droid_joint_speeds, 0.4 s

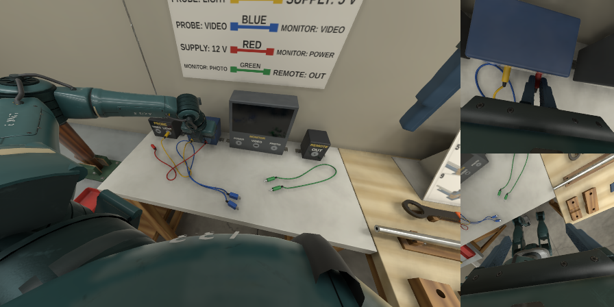R joints 148 38 -107 108 -41 98 -114, 323 -142 1207, 0 0 -100, 0 -100 0, 110. L joints 95 69 -108 115 -118 66 -112, 482 332 894, 41 10 -91, 23 -97 0, 11. Torso joints 371. Base. Head 26 46. Camera 102 36 1301, 62 31 -72, 44 -90 0

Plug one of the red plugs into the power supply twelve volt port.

[0.00, 0.00, 0.00, 0.00, 0.00, 0.00, 0.00, 0.00, 0.00, 0.01, 0.00, 0.02, 0.00, 0.00, -0.01, 0.75, 0.000, 0.000, 0.000, 0.000, 0.00, 0.00]
